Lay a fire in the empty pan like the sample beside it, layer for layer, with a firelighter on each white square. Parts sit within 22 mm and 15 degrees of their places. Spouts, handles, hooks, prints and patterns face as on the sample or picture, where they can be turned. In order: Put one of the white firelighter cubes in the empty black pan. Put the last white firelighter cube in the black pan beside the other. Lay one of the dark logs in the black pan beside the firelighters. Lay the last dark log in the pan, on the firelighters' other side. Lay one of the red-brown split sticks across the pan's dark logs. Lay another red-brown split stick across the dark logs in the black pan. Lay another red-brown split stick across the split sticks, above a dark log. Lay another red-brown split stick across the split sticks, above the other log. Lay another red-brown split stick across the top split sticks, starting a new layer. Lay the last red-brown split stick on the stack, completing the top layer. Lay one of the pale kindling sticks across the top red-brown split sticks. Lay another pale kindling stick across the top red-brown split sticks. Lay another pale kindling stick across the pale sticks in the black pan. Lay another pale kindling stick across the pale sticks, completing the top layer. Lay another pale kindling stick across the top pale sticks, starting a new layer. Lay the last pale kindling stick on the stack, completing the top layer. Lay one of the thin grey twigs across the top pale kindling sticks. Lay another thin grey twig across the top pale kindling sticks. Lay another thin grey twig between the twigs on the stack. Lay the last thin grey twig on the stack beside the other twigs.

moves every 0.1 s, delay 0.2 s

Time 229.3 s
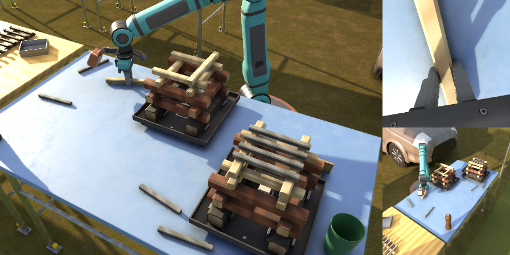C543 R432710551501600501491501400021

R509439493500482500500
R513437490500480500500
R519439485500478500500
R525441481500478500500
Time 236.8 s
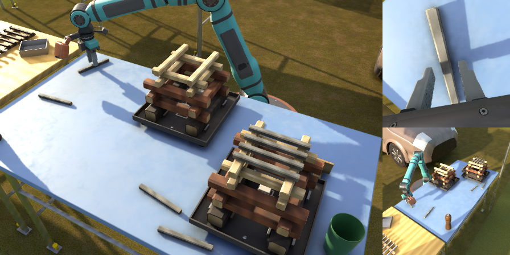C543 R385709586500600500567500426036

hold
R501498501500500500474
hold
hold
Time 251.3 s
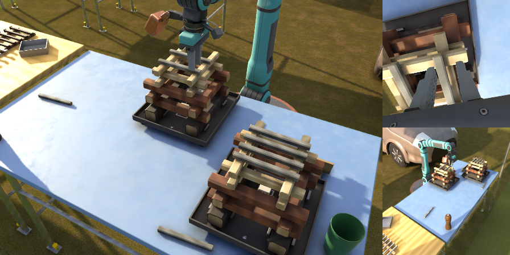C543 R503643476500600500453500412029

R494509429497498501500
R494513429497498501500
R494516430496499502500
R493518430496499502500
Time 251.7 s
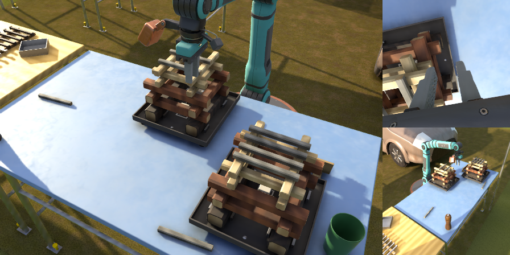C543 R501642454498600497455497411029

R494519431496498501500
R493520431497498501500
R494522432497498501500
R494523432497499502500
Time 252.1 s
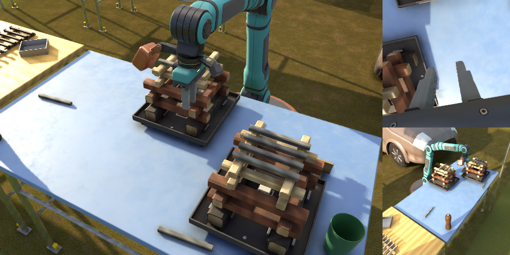C543 R498648429497600494456493410029

R494524433496499501500
R494526433496499501500
R493528434496498501500
R494531436497498502500
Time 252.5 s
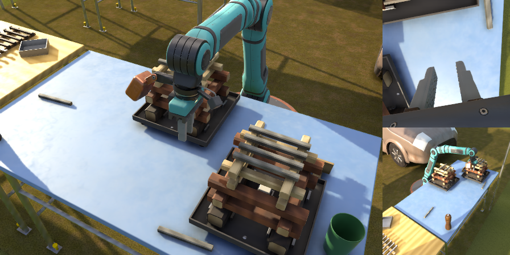C543 R496656406495599491458490410029

R494534438497498502500
R495540442496499501500
R495546448496499501500
R496552459496498501500
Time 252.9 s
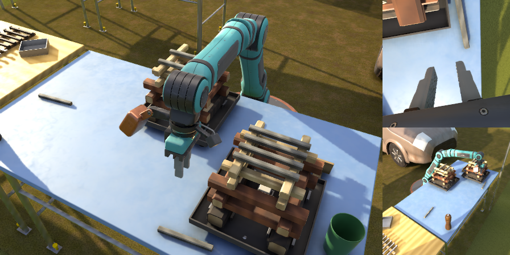C543 R494667383494599487460486409029

R498554471
R499546484498499501500
R499535493498499501500
R500519499
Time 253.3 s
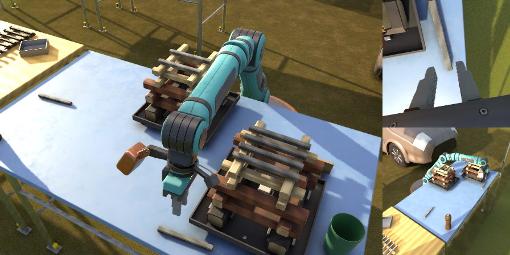C543 R493684368493598484462482409029

hold
hold
R500499501
hold
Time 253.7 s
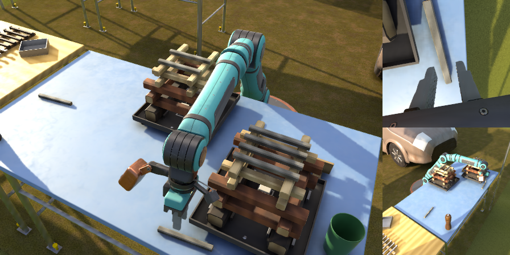C543 R492694366493598482463481409029

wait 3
R500498502
hold
hold
R499511501500499500500
R499524500500498500500
R499536500
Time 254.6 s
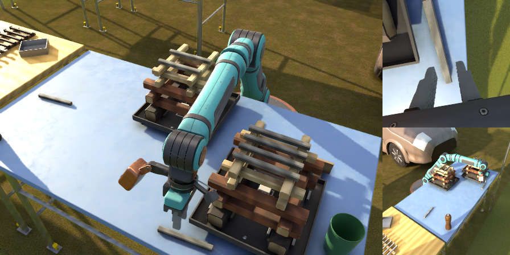C543 R492694366493598482463480409029

R500539500
R501533501
R501523501
R501511501
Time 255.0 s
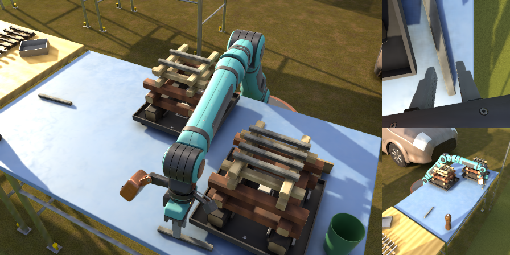C543 R492706366493598482465481408029

R500504501
hold
R500499501500499500481
hold
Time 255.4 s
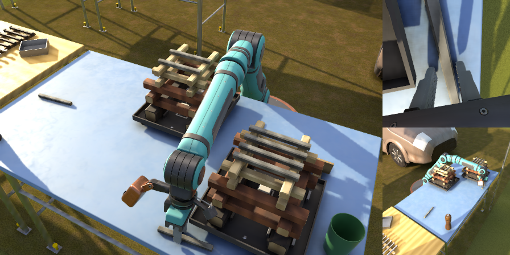C543 R492710366493598482465481408029

hold
hold
R500497501
R500488501500500500495
R500476501
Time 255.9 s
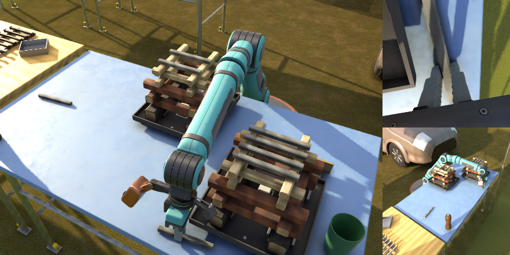C543 R492710366493598482466481408014

R501457501
R501442502
R501432503500501500500
R500429506501501499500
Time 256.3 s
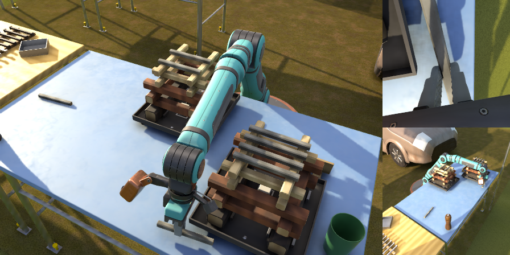C543 R492702366493598482466481408014

R500429512502502499500
R500431519503502499500
R501435530503502499500
R501440540
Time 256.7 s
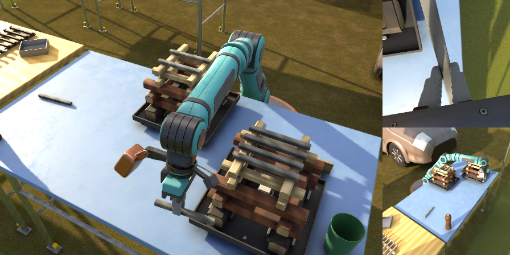C543 R492678368493598483464482408014

R501447550502501499500
R501454557502502499500
R500463562503502498500
R500469565503502499500
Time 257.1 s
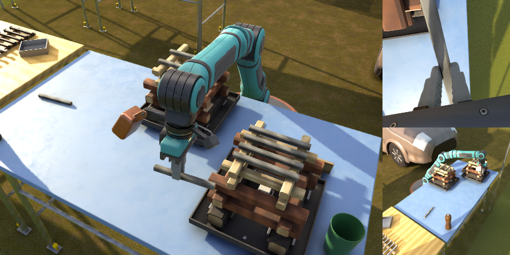C543 R492659381494599486462485409014

R500474568503501499500
R501477570503502499500
R501480571
R501482571503502499500
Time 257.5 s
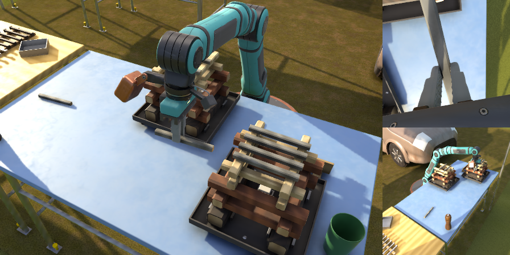C543 R492648403495599489460488409014

R501484572
R501486572503502499500
R501488572503502499500
R501489572503502499500
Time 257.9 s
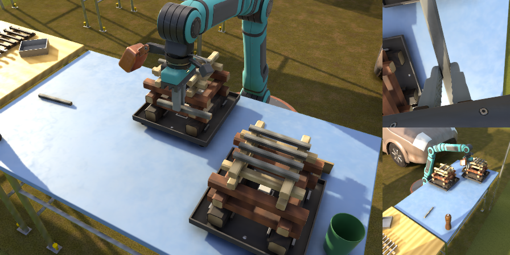C543 R492643427496600492458491410014

R501490572503501499500
R501490573503501499500
R501492573503501499500
R501493573503502499500
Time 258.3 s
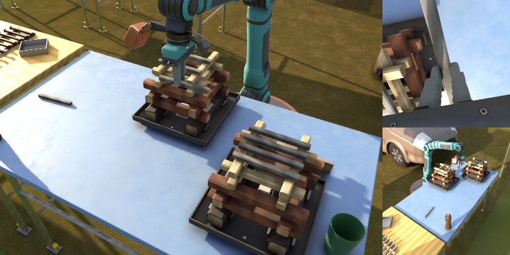C543 R492640451498600495456494410014

R502496572503502499500
R501498572
R501503569503502499500
R501509563
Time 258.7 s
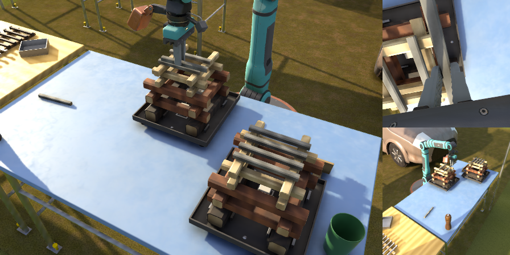C543 R492638476499600497454497411014

R501515546
R501518528502501500500
R501514512
hold
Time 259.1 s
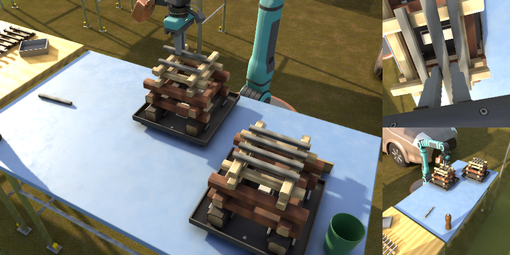C543 R492641496500600499453499412014

hold
hold
hold
hold
hold
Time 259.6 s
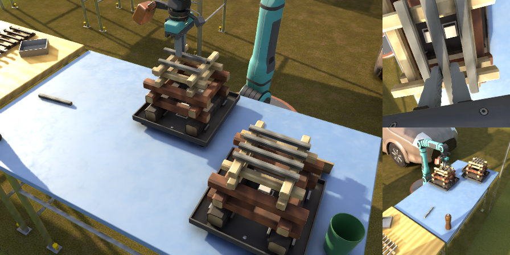C543 R492645497500600501452501412014

hold
R502499501
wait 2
R501506500
R501512500
R501514500
R501511501
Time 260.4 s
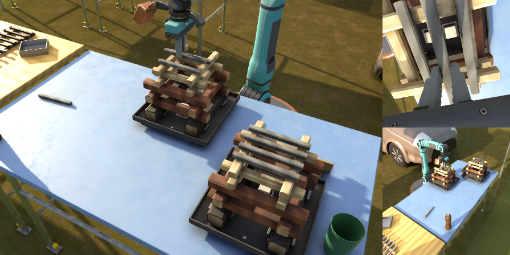C543 R492646497500600501452501412014

R501507501
R501505501500500500513
hold
hold
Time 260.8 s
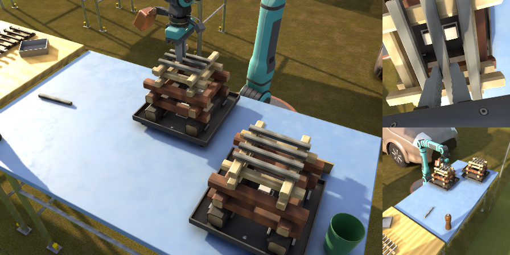C543 R492650497500600501452501412017

hold
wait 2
R501488501
R499477501
R491465503
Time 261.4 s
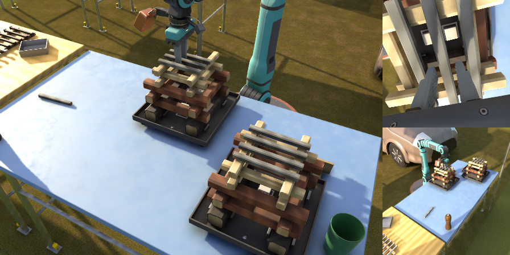C543 R492650497500600501452501412027

R481461505500499500500
R464471508
R449486510500498500500
R438504512
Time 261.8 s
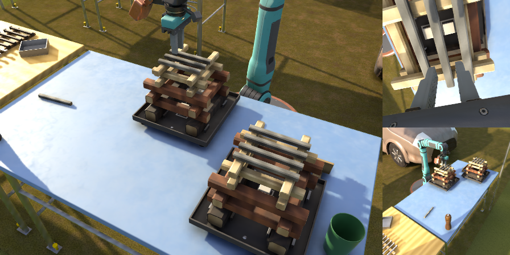C543 R488639498500600501453501412027

R435515513500498500508
R435521513
R436525513500498501500
R437527513
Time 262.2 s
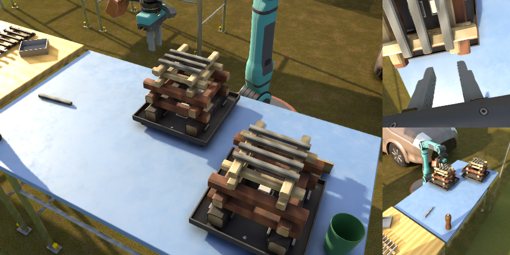C543 R468641501501600501455501411035

R438529513500498501500
R438530513
R438531512
R439532512500499501500
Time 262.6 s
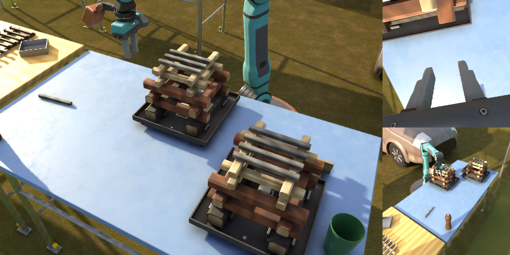C543 R446650506501600500456501410035

R440532512500498501500
R440532512
R440532512
R440533512500499500500
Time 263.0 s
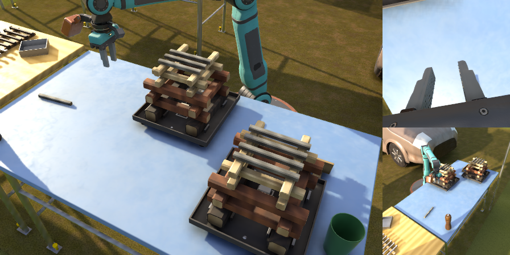C543 R424661509500600500458500409035

R440533512500498500500
R440533512
R441534512500498501500
R442534512
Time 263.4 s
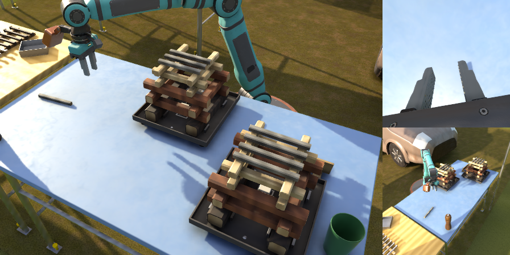C543 R403673513501600500460501409035

R442534512500499501500
R441535512500499501500
R442536512
R445536511500498500500
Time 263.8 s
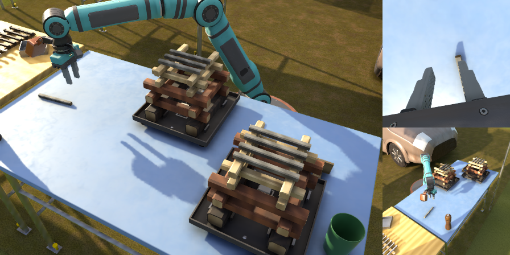C543 R383685517501600500461500408035

R451535509
R464531507
R477525505
R490514503
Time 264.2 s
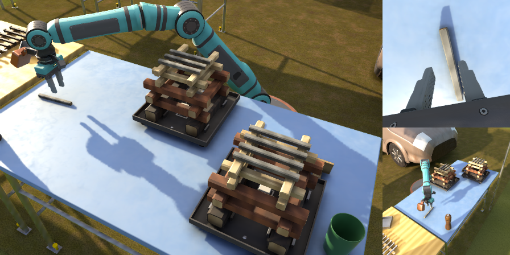C543 R364698520501600500463501407035

hold
hold
hold
R498510501500499501500
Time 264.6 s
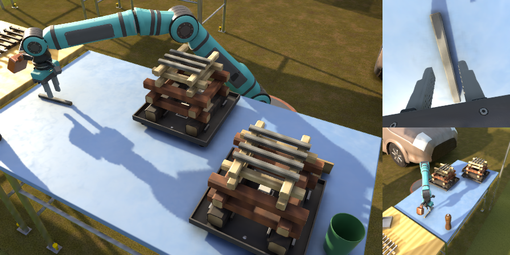C543 R360703521501600500463501407035

R496520502
R496524502
R498519501
R500510501
hold
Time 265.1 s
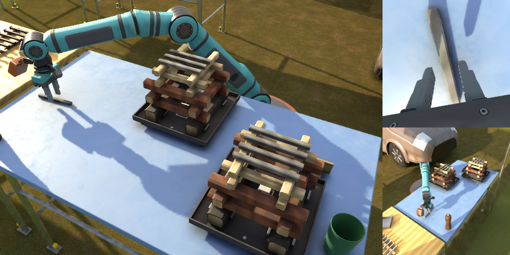C543 R358709521500600500464500407035

hold
R502499500500500500475
hold
hold
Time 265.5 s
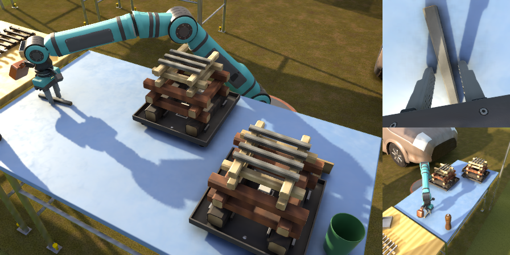C543 R358711522500600500464500407035

hold
R501497501
R501488501500500500495
R503476500
R509459500500501500500
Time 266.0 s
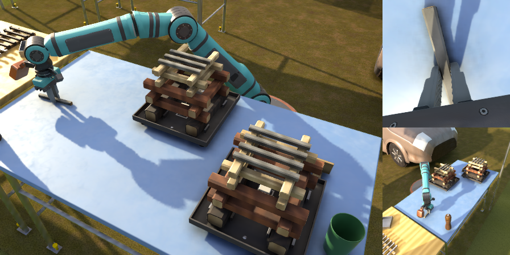C543 R358712521500600500464500407014

R517447499
R528441499
R538442498500501500500
R548447497
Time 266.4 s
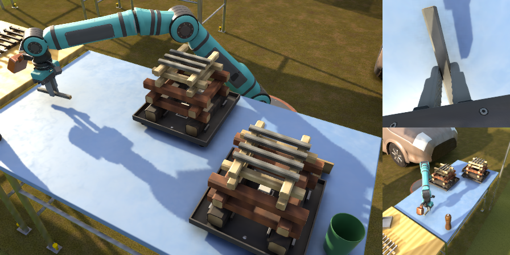C543 R360701521500600500463501407014

R554452496500502500500
R558457496
R559460497
R561462496500501500500
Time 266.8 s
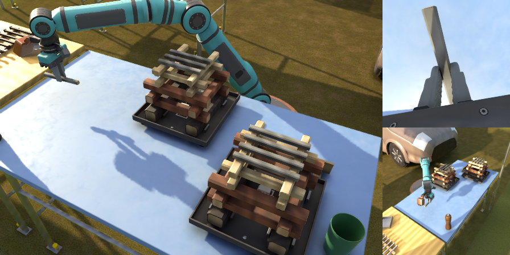C543 R375683520500600501462501408014

R562463496500501500500
R563465496500502500500
R563466497
R564467496
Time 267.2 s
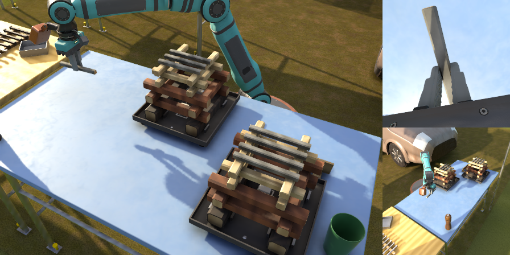C543 R395670519500600501460500408014

R564468496500501499500
R564468496
R565469496500502499500
R565469496
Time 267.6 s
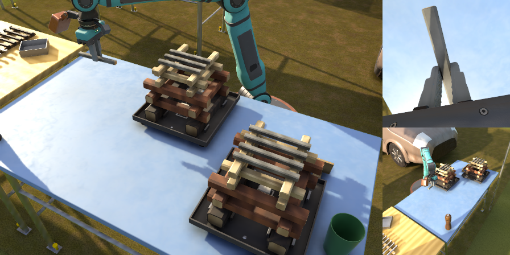C543 R416659518500600501459500409014

R566470496
R566471496500501500500
R566472496
R566473496500502500500
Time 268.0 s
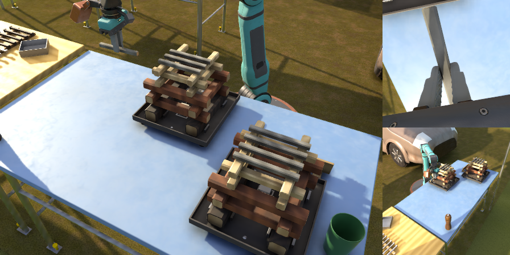C543 R438649516500600501457501410014

R566474496
R567476496
R568477496499501499500
R568479496
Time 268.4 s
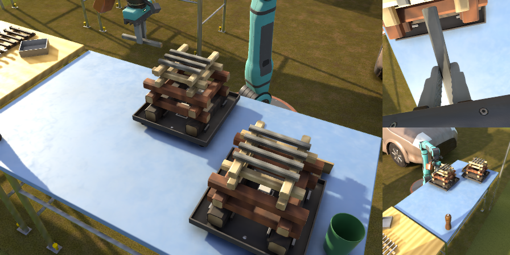C543 R460640515500600501456501410014

R569482495499502500500
R568491495
R566500496
R553517497500501499500
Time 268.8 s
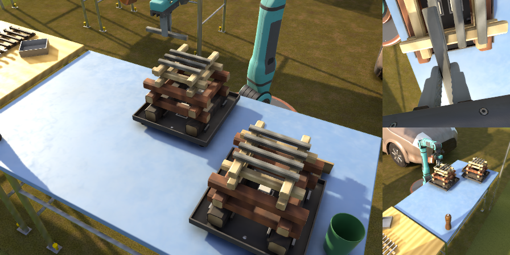C543 R482634513500600500455500411014

R539530498
R521535499500501499500
R510530500
R504518501
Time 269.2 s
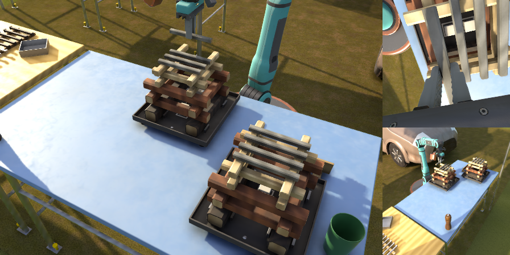C543 R501637512500600500453500412014

R502508501
hold
hold
hold
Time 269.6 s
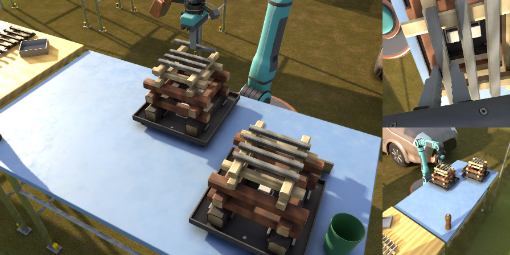C543 R504646512500600500453501412014

R500506501
R500512501
R501514501
R501511501
R501507500
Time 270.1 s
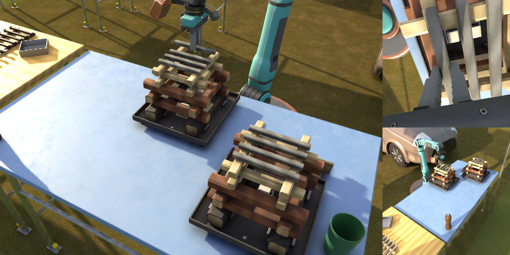C543 R504648512500600500453500412014

R501505500500500500513
hold
hold
hold
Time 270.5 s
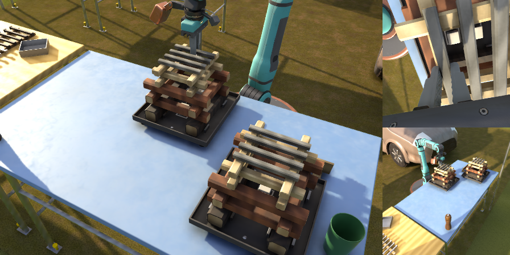C543 R504651512500600500453500412017

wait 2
R500489501
R501478502
R505462506
R511452511
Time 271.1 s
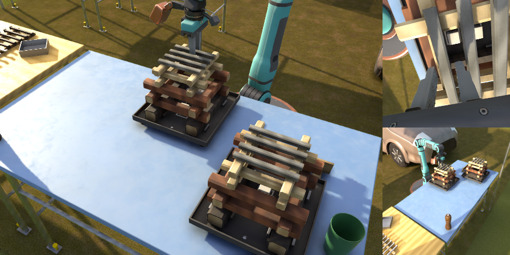C543 R504650511500600500453501412027

R519450518
R525455523500500500540
R522464521500500500540
R516473516500500500540
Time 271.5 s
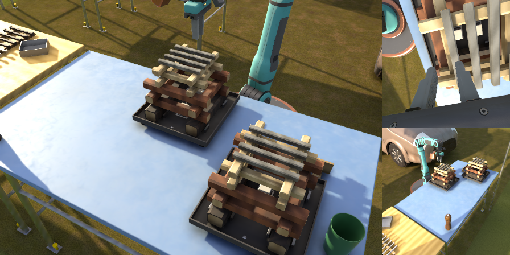C543 R508635515500600500453500412027

R509484509500500500540
R504493504500500500540
R502497502500500500520
hold
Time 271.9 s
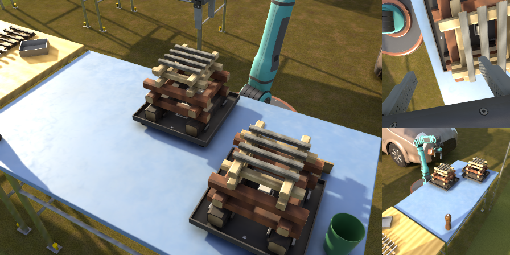C543 R513626520500600500453500412101

hold
hold
hold
hold
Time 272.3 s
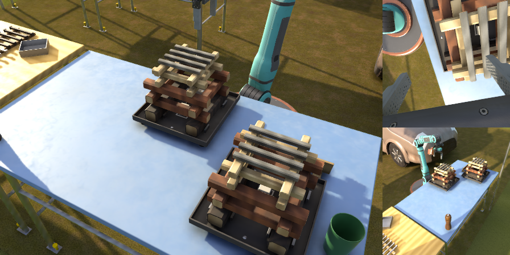C543 R513626520500600500453500412110

hold
hold
hold
hold
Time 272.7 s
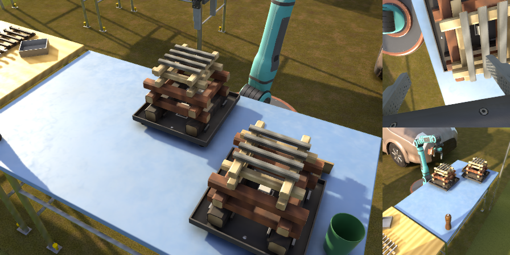C543 R513626520500600500453500412110

done
